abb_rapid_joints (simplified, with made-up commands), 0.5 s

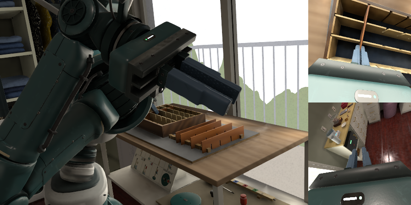R joints 116 145 -51 138 -100 90 44, 124 -575 404, 59 -65 -48, -81 -53 -27, 15. L joints 48 98 -78 83 -78 32 -4, 382 661 61, 48 12 -87, 26 -97 0, 2. Torso joints 387. Base. Camera -31 -857 479, 25 94 -23, 95 -28 -11
T_ROB_R: MoveAbsJ [116.4,145.4,-51.1,137.5,-99.6,90.1,44.5], v10, fine, tool0;
T_ROB_R: g_MoveTo 15.5;
T_ROB_L: MoveAbsJ [48.1,98.2,-78.1,83.1,-77.5,31.8,-3.9], v10, fine, tool0;
T_ROB_L: g_MoveTo 2.5;
Set_torso [386.7];
Set_base [0.0,0.0,0.0];

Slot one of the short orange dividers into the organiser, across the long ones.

T_ROB_R: MoveAbsJ [116.1,145.1,-50.7,137.8,-99.5,90.3,45.0], v10, fine, tool0;
T_ROB_L: MoveAbsJ [47.6,96.8,-78.7,81.8,-77.4,31.7,-4.1], v20, fine, tool0;
T_ROB_L: g_MoveTo 0.0;
Set_base [-0.1,0.2,0.0];
